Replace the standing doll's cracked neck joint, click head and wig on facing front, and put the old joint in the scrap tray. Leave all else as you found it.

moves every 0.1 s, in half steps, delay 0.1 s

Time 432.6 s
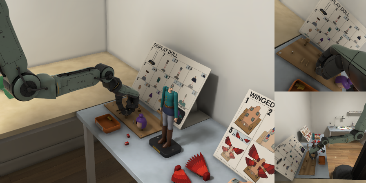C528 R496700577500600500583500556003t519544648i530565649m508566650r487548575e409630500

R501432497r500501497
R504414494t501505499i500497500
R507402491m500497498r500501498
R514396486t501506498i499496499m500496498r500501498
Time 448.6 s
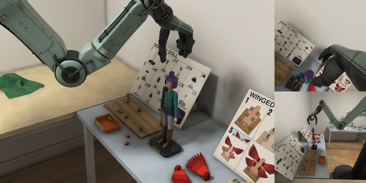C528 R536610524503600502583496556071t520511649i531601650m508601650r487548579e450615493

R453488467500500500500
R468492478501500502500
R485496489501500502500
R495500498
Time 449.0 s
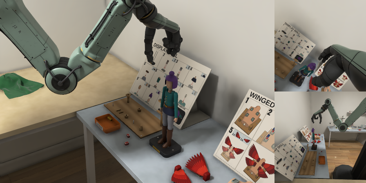C528 R527607517505600503583494556071t520511649i531601650m508601650r487548579e446618490

hold
hold
hold
R500500500
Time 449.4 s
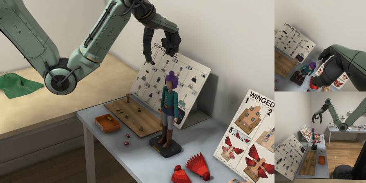C528 R526608517504600503583495556071t520511649i531601650m508601650r487548579e447618490

hold
hold
hold
hold
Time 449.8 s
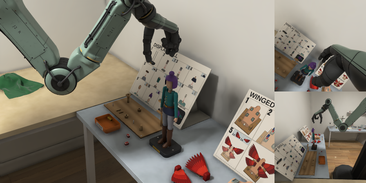C528 R526608517504600503583495556071t520511649i531601650m508601650r487548579e447618490

hold
hold
hold
hold
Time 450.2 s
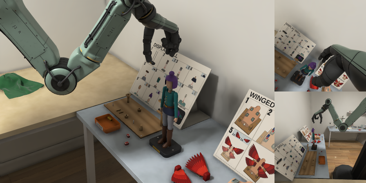C528 R526608517504600503583495556071t520511649i531601650m508601650r487548579e447618490

done
